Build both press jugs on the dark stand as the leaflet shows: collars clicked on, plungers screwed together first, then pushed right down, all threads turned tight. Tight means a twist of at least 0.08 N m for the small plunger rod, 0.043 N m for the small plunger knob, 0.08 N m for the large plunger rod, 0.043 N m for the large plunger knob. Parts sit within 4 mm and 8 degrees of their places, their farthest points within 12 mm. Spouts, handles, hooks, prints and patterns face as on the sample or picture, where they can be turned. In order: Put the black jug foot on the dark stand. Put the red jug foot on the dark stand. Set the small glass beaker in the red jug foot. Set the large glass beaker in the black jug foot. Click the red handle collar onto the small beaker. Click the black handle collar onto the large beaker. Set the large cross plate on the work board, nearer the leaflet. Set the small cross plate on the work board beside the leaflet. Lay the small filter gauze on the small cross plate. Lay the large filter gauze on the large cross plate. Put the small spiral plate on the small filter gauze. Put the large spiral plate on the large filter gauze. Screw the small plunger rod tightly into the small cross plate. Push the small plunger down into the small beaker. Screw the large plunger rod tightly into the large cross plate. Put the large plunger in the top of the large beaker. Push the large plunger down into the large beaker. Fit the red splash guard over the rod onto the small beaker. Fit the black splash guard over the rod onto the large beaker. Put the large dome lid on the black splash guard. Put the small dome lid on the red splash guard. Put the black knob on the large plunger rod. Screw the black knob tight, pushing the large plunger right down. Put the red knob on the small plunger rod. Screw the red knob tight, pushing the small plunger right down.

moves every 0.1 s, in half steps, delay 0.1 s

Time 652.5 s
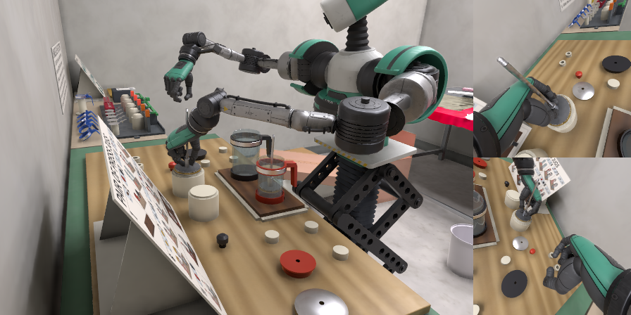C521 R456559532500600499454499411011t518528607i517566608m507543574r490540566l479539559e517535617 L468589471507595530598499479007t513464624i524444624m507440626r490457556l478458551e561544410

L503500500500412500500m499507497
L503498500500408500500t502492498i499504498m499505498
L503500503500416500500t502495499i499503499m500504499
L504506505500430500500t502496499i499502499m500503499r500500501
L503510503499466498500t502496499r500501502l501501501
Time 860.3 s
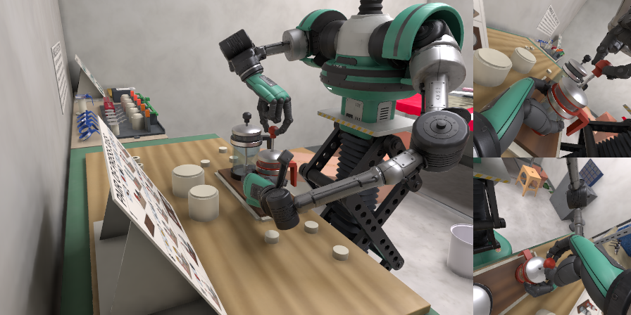C521 R523559455499600501579501439017t515531623i524563625m506563624r490540563l479539556e504524548 L523594454545523586589499453062t515491625i523414626m506414625r490457556l478458551e599552407

R500498500499606498500t503524491i497487496m499489496r500500497l500500498
R499498498498604501500t503520493i498490497m500491497l500500498e493482532
R499498498498604501500t502516495i499491498m500493497r500501497l500500498
R500498500500604500500t502513496i499493498m500494498l500501498
R500500500500606500500t501511497m500495498r500501498
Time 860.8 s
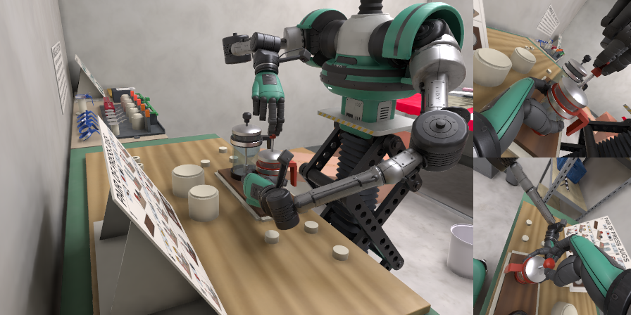C521 R523559455500600500484500401018t515531624i524564625m506563625r490540559l479540553e501518559 L523594454545523586589499453062t515491625i523414626m506414625r490457556l478458551e599552407

R502500499501610502500t501510497m500496498l500501499
R502500499501604502500t501511497m500495498r500501499l500501499
R500500500501588502500t502514496i499493498
R500500500501560502500t502515496i499492498m500494498r499501499
R501500502501528502500r499501499
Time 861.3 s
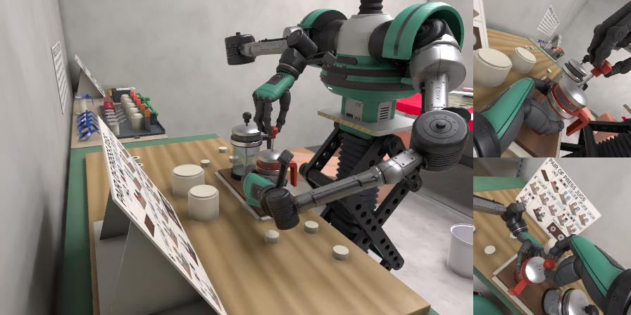C521 R523559455500600499417500444018t515530624i523564625m506563625r490542557l478541551e504519545 L524594454545523586588499453062t515491625i523414626m506414625r490457556l478458551e599552407

Rt502516495i499491497m500492497e502492490
Rr500501499
Rt502514496i499491498m500493498
hold
Rt501507498i499496499m500497499
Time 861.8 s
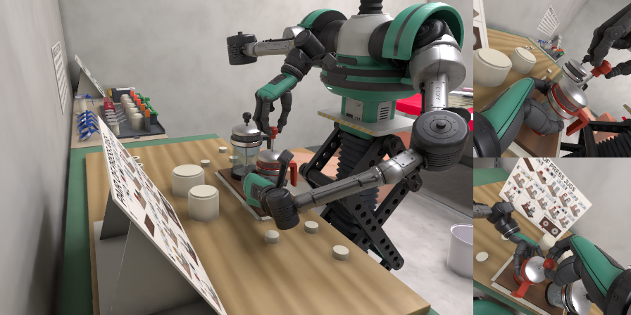C521 R523559455500600500411500455018t515530624i524563625m507563625r490543556l478542551e505518542 L524594454545523586589499453062t515491625i523414626m506414625r490457556l478458551e599552407

R500500500t499500500i500500499m500500499
R500500500502494499500t500499500i500501500m500501500
R500500500500488500500t500499500i500502500m500502500
R500498500500474500500t500499500i500502500m500502500
R498498501500452500500t500498500i500503500m500503500
R498498501500426500500t500496500i500504500m500505500r500498504l500499503
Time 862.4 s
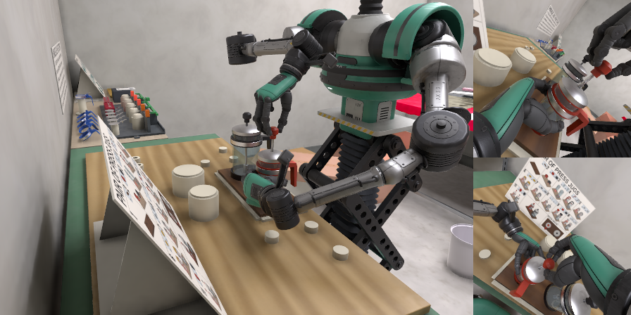C521 R523559455500600500416500446023t515528624i524566625m507565625r490543556l478542551e505518544 L524594454545523586589499453062t515491625i523414626m506414625r490457556l478458551e599552407

R500500500502404499500e483500574
R500500500499394498500r500497504l501498506
R500498500499394498500r500499505e493498550
R501498502499396498500t500499500l500500503
R500498500499398498500r500501503l500500502 Lt501488499i501506500m499506500
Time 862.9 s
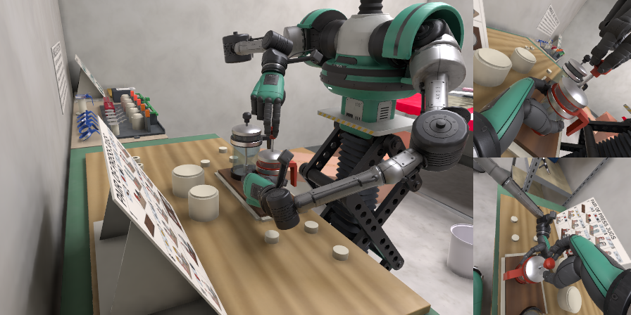C521 R523559455499600501484501401031t515524624i524570625m507570625r490540561l479539556e501518559 L524594454545523586589499454062t515491625i523414626m506414625r490457556l478458551e599552407

R500500500499400498500r500500502l500500502
R503500500500396497500r500500502
R501500502500390497500r500500502e514512433 Li500505500
R500500500499386498500e519494416 Lt501489499
R500500500499388498500 Lm500505499
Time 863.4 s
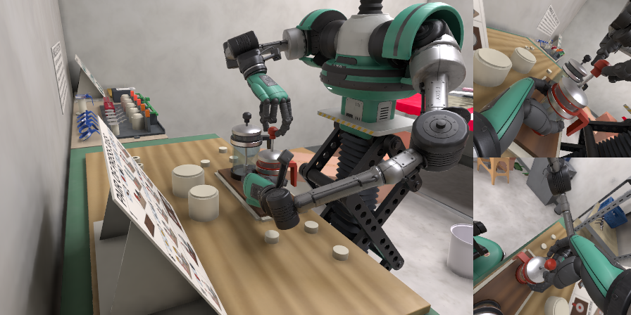C521 R523559455499600501571501430031t515523624i524570625m507570625r490540565l478539559e503522551 L523594454545523586589499454063t515491624i524414626m506414625r490457556l478458551e599551407

R500500500500404500500 Lt501490500i500504500
R500500500500426500500 Lt501491500
R498500501500458500500 Lm499504500
Lm499505500
Lt500489500i499505500
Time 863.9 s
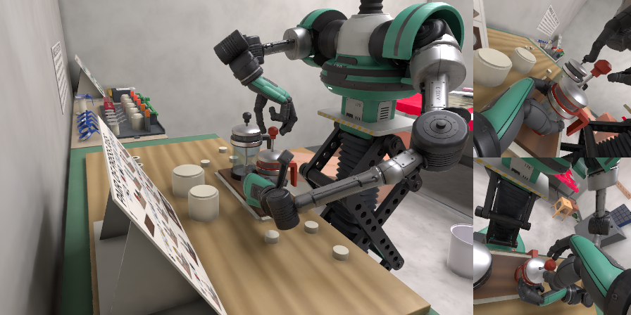C521 R523559455500600500600500498031t515523624i524570625m507570625r490540566l478539559e510520532 L524594454545523586589499454063t515492624i524414626m506413625r490457556l478458551e599552408

Lt500488499m500506499
Rt500502500i500498500m500498500
Rt500505500i500495500m500496500 Lt501487499i500506500m500506499
Rm500496500 Lt501488499
R500500500500508500500t500504500i500495500m500496500e495496507 Lt501489500i500505500
R500500500500518500500t500499500i499500500m499500500e490496519 Lt501490500m500505500
